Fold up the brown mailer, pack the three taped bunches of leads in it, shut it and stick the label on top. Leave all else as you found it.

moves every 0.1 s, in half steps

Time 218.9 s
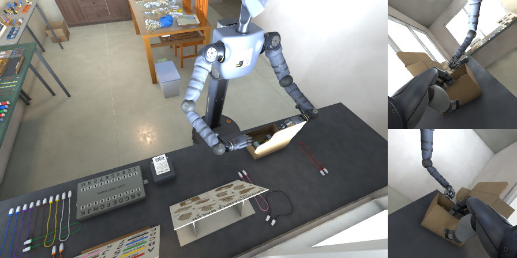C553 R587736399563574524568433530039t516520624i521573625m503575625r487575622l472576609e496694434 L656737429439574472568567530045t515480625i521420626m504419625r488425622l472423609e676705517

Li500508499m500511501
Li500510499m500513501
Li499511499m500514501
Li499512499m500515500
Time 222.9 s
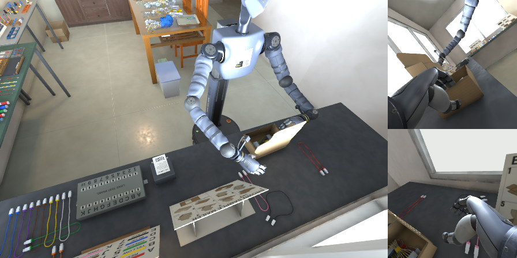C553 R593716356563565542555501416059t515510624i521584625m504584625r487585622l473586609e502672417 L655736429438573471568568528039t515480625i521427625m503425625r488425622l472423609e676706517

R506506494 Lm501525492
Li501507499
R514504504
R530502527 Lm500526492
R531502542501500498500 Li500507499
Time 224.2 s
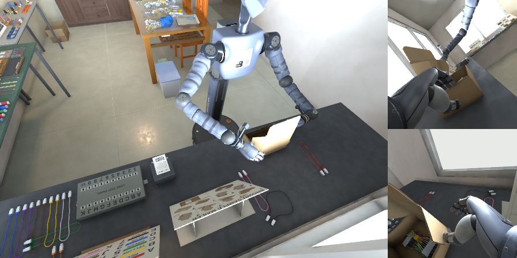C553 R596716377563565542555500416057t513511624i521584625m504584625r487585622l473586609e490669421 L655736429438573471568568528038t515480625i521428625m503426625r488425622l472423609e675705516

R535502523t503496500
R541500517t502507500i500492500m500492500r500493500l500493500
R546500513t502512500i500488500m500488500r500488500l500488500 Li500504500
R544502507t501512500i500488500m500488500r500488500l500489500
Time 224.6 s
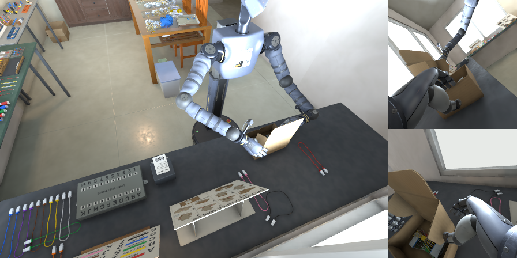C553 R603715382563565542555501417048t514514624i521577625m504577625r487578622l473579609e492668419 L655736429438573471568568528038t515480625i521428625m503426625r488425622l472423609e675706516

R539506500t501511500i500488500m500488500r500487500l500489500 Li500503500
R537510496t501510500i500495500m500495500r500494500l500496500 Lm502526492
R536510493t501506500i500495500m500495500r500494499l500496500
R536510493t501505499i500497499m500500499r500496499l500495500 Lm501526492
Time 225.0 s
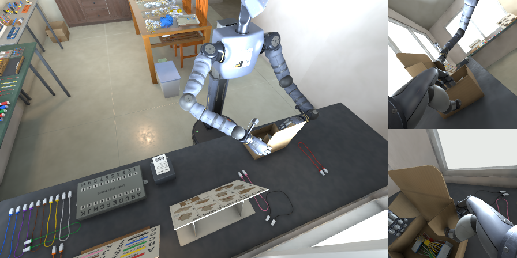C553 R610715383563565543555501417029t515523625i521567625m504567625r487567622l472570609e497668417 L655736428439573471568568528039t515480625i522427625m505425625r488425622l472423609e675705516

R535510495m500500499e525494489 Li499503500
R530510497t501506498i500496499m500497499r500494500l500493500
R517506494t501507499i500496500m500496500 Lm500526492
R509506493t501507499i500496500m500496500
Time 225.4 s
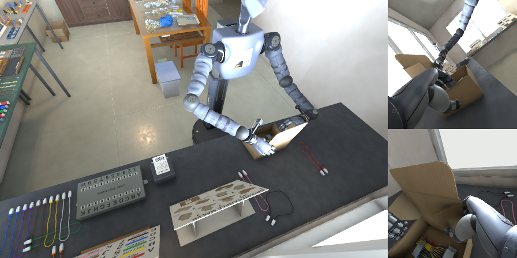C553 R615716383563565542555501417021t514527623i521563624m504564624r487561621l472563610e501667416 L655736429438573471568568528039t515480625i521427625m505425625r488425622l472423609e676706516

Rt501506499i500497499 Li500503500
Rt501508499i500495499m500497500r500498500l500498500 L503504495502500501500
Rt502508499i500494499m500497500 Li500502500
R503504495t501509498i500494499m500497499r500498500l500497500
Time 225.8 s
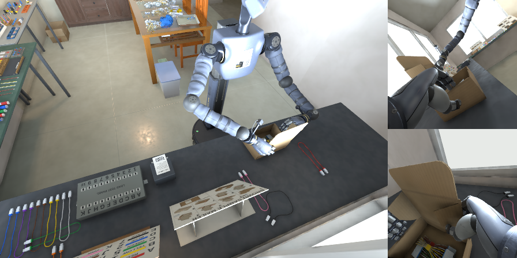C553 R615716383563565542555501416014t516531623i521560625m504560625r487558621l472560610e501667416 L655735428436571470566570527033t515480625i521429625m505435624r488425622l472423609e675706516

Rt500510497i499493498m500496499r500497500l500497500 Li500498500m500515494
Ri499493498m500496499r500497500l500497500 L504516500i500497500m500514495
Rt500506499m500497500r500497500 Lm500512496
Rt500502500i500495499l500498500 Lm500510496
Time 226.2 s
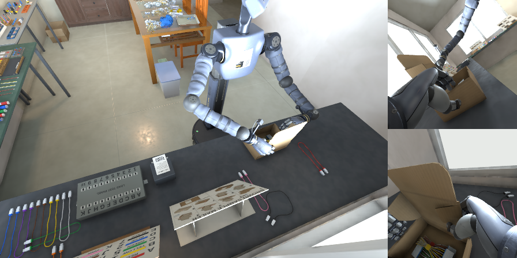C553 R615716383563565542555501416005t515536622i521557624m504556624r487555621l472557610e501667416 L655735428437572471567569527034t515480625i521427625m504434624r488425622l472423609e675706516

R499502497t499500501i500497500r500498500 L504524500506498494500m500509497
R497498501500498500500t499498501i500498500m500500501r500498500l500498500 L507544504511496490500m500508497
R499494502t499501500i500496499m500499501 L506556506513496489500m500508498
Rt500508498i500493498m500498500 L501554505m500511498
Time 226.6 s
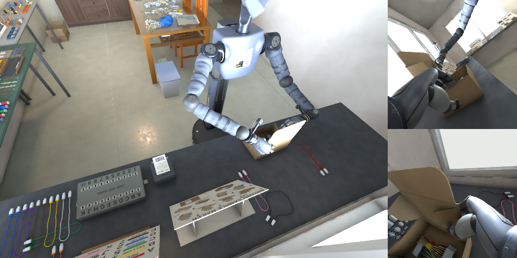C553 R615715384563565543556500417009t514532624i521557625m504557625r487554622l472555610e501667416 L656737429439574471568567529040t515480625i521425626m504424623r488425622l472423609e676705517

R503502495501500498500t502515495i500491497m500496498r501497499 L498548503511498493500
Rt503518493i499490496m500496497 Li500504500m500518499
Rt503518493i499489496m500496498r501497499 Li500506500m500520499
Rt503520492i499488495m500495498 Li500507499m500521499
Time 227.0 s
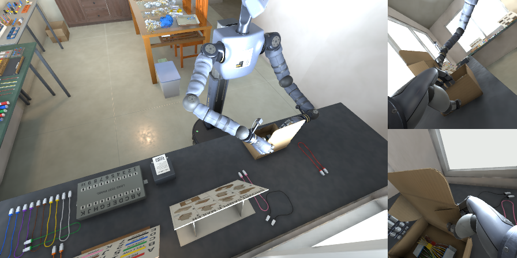C553 R615715384564564543556500417004t514536623i521555625m504555624r488553622l472555610e500667416 L657737429439574470568568529043t515480625i521422626m504421624r488425622l472423609e676706517

Rt503521491i499487494r500496498 Li500508499m500522499
R501502494t502513496i500492497m500497499r500498499 Li500508499m500523499
R498502492t500502500i500499500m500500499r500499500 Li500508499m500524498
R493502491t500499500i501502500m500502500r500502500l500501500 L492546498i500508499
R493502489t500498500i500503500m500503500r500503500l500503500 Li500508499m501525497
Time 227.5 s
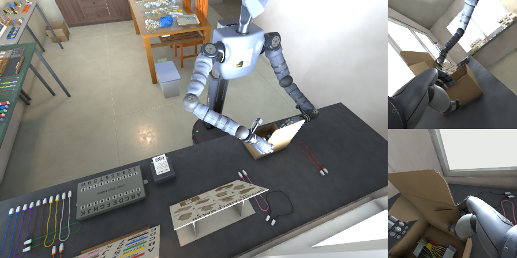C553 R614715384564564543556500417006t514535624i521557625m504556624r488553622l472555610e500667416 L657737429439573470567568529042t515480625i521424626m504422626r488425622l472423609e676706517

R493504489t500497500i500503500m500504500r500504500l500505500 Lm501525496
R493506489t501495500i500507500m500507500r500503499l500508500 Li500508499m501525496
R491508488t501485500i500513499m501515500r500520500l500519500 Lm500525495
R488506486t501478500i500521499m500518501r501518500l500518500 Lm500526495
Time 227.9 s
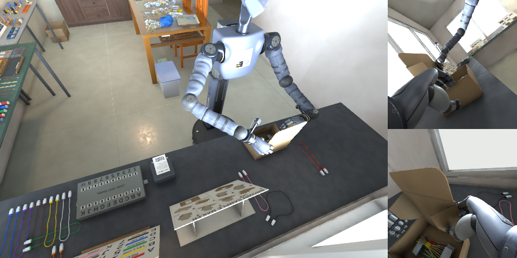C553 R612714383564564542556500417024t515526624i521566625m504565625r487562622l472565610e498668417 L657736429439573470567568529041t515480625i521426626m504423626r488425622l472423609e676706517

R482506483t501479499i500516500m500514501 Li500508498m500526494
R476506481t501484498i500507500m500508500r500509500l501509499
R468508479t500497500m500503500
R462506473t499506501 Li500507499m501525494
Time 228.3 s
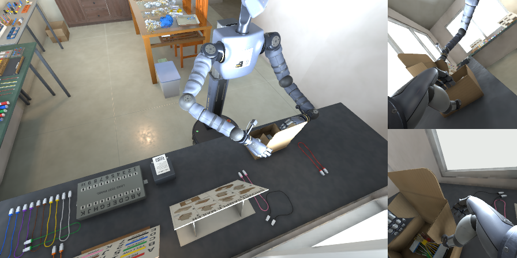C553 R606714380564564542556500417060t516505623i521580625m504579625r488579622l473581609e495669419 L657736429439573470567568529039t515480625i521427625m504424625r488425622l472423609e676706517

R449506468t499509501l500501500 Lm501525494
R431504460
R432506462e467502517
R461506475e482496508
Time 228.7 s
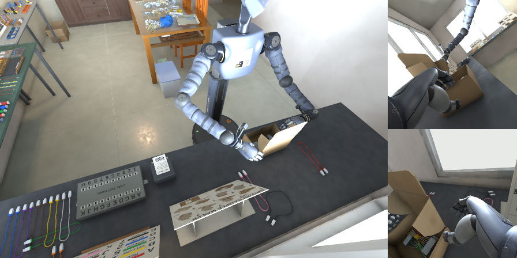C553 R592715374564564542555500417052t515513624i521580625m504580625r488580622l472582609e488670422 L657736429439573470567568529039t515480625i521427625m504425625r488425622l472423609e676706517

hold
hold
R504506493
R497490498496500500500
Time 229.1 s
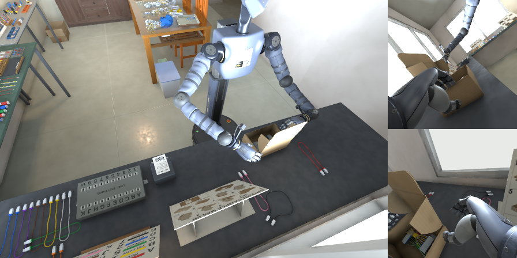C553 R591714374564564543556500417051t515513624i521580625m504580625r488580622l472582609e487670422 L657736429439573470567568529040t515480625i521427625m504424625r488425622l472423609e676706517

R482450508482504499500
R475420518472506500500 Li499506499m500526493
R488416525472508504500 Li499506500
R504426525475508506500e465422505
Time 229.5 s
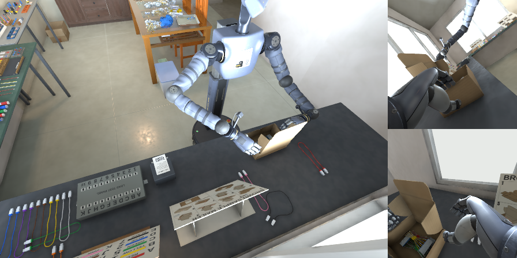C553 R587700378565571528552486416051t515513624i521580625m504580625r488580622l472582609e477659425 L657736429439573470567568529039t515480625i520427625m503425625r488425622l472423609e676706517

R519436523477508507500
R529446522480508511500
R535452520483508513500 Li500506499
R540448519480510514500 Lm502526493
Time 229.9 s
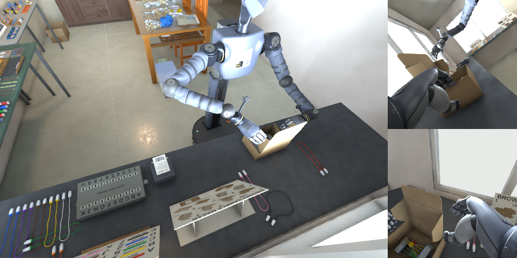C553 R591687384560579512549476416051t515513624i521580625m504580625r488580622l472582609e475650425 L657736429439573470567568528040t515480625i520427626m503424626r488425622l472423609e676706517

R550436525477512516500
R562430529473514522500t500505500i500495500m500495500r500495500l500494500
R573436529472516523500e590476449 Lm501526493
R588452524475516523500m500495500r500494500l500495500e618472444
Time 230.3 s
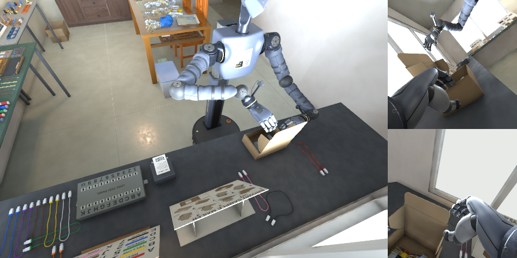C553 R602673390549587491544466417044t515517624i521577625m504576625r488576622l472578609e487648417 L657736429439573470567568529039t515480625i521427625m504425625r488425622l472423609e676706517

R605472515477516524500t500504500i500496500m500497500l500498500e642474447
R614490507479518525500t501500500i500500501m500499500e666474458
R621502504483518525500t501508499i500496500m500498499l500499500e670474475 Li500505499
R622506502484518523500t500501500i500499500m500499500e668478494
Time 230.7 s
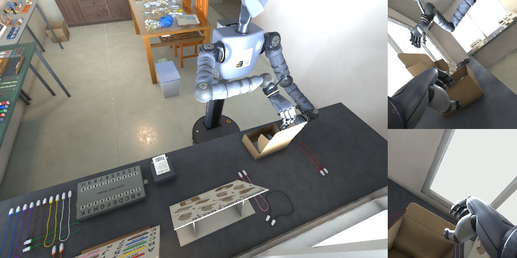C553 R624668393532591472540460417038t515520624i521574625m504573625r488573622l472576609e520642408 L657736429439573470567568529039t515480625i521427625m504425625r488425622l472423609e676705517

R621508499484518523500t500508499i500495499m500497500e664474513
R598518499489514519500t500498501i500500501m500500501 Li499505499
R553534496494508510500i500501500 Lm500526493
R514548492
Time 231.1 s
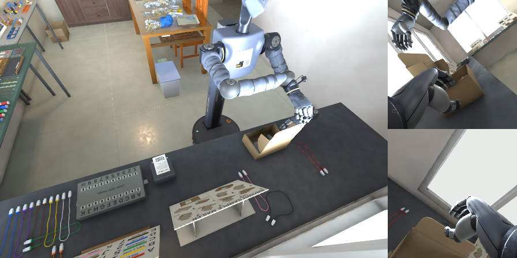C553 R642671395517591461537458417035t515522624i521572626m504572626r488573622l472575609e546640411 L657736429439573470567568529040t515480625i521426625m504424625r488425622l472423609e676706517

R499552490m500501500
R501550491
R504552493 Li500505500m501526493
R506544494e502512501
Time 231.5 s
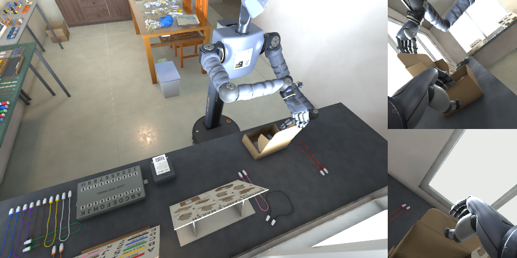C553 R642680395517590461537457417037t515521625i521573625m504573626r488573622l472575609e546646412 L657736429439573470567568529040t515480625i521426625m504424625r488425622l472423609e676706517

R504524493e500500500
hold
hold
Rt500505500i500496501m500494500r500494500l500495500
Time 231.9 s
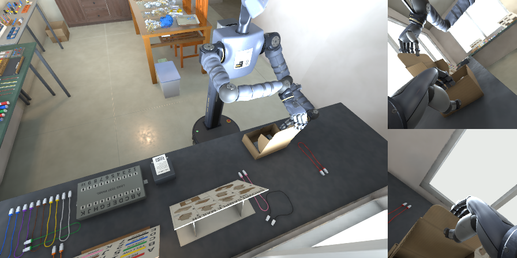C553 R642683395517590461537457417037t515521625i521573625m504573626r488573622l472575609e546646412 L657736429439573470567568529040t515480625i521426625m504424625r488425622l472423609e676706517

R505506491
Rt500505500i500495500m500494500r500494500l500495500
Rt500505500i500493500m500494500r500494500l500495500
Rt499504500i500493500m500494500r500494500l500495500
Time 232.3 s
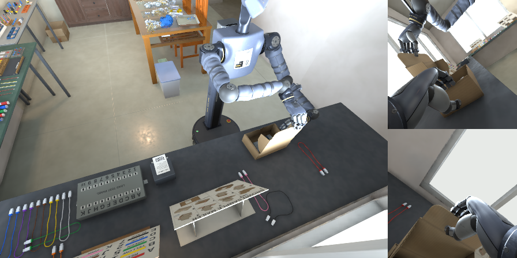C553 R642683395517590461537457417022t516528625i521566626m504564626r488565622l472568609e546646412 L657736429439573470567568529040t515480625i521426625m504424625r488425622l472423609e676706517

Rt499505500i500494500m500494500r500494499l500495500
Rt500505500i500493500m500494500r500494499l500495500
Rt500505500i500493500m500494500r500494500l500495500 Li500505500
Rt500505500i500493500m500494500l500495500
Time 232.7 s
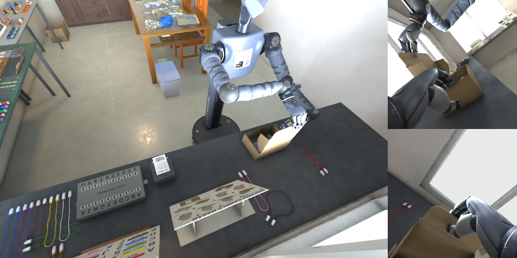C553 R642683395517590461537457417008t515534625i521557626m504557626r488557622l472562609e546646412 L657736429439573470567568529040t515480625i521426626m504424625r488425622l472423609e676706517

Rt500505500i500493500m500494500r500495500l501495500
Rt500505499i500494499m500495499r500495500l501495500
Rt500501500i500496499m500499500r500494500l500493500
Rt501512496i499492497m500498498r500493500l500491500 Li501505499
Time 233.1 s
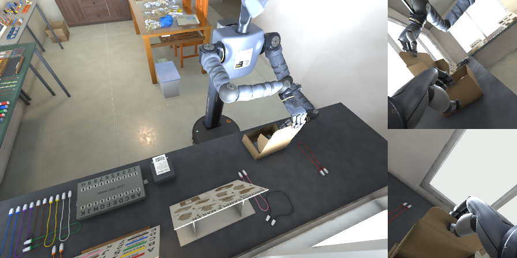C553 R642683395517591461537457417002t515534625i521552626m504552626r487552622l472556610e546646412 L657736429439573470567568529040t515480625i521426626m504424625r488425622l472423609e676706517

Rt503523491i499489495m500495497r500497498l501499500
Rt504532485i499486494m501493496r501495498l502497499
Ri499488494r501495498l502496499
Ri498487494r501495498l501497499 Li500505499
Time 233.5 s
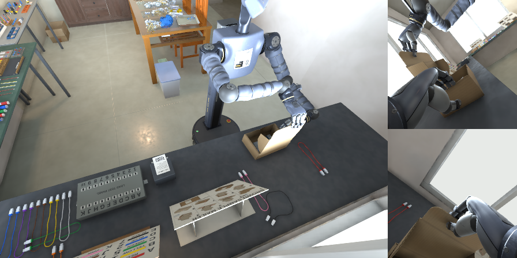C553 R642683395517591461537458417000t515537624i521550625m505551624r487551623l472555610e546646412 L657736429439573470567568529040t515480625i521426625m504424625r488425622l472423609e676706517

Rr501494497l501496499
hold
Rt504529487m500494497l502496499
hold
Re497520501
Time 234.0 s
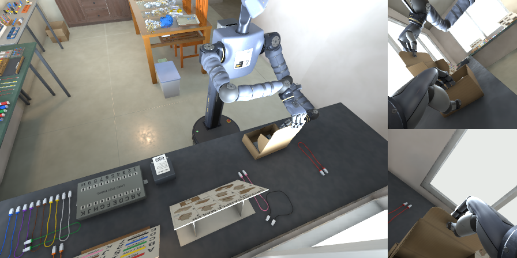C553 R642683395517591461538458418000t515537624i517550625m505550624r487551622l472554610e546646412 L657736429439573470567568529040t515480625i521426625m504424625r488425622l472423609e676706517

Re498546503
Re500562507
Re502572513 Li500505500
Re504572516
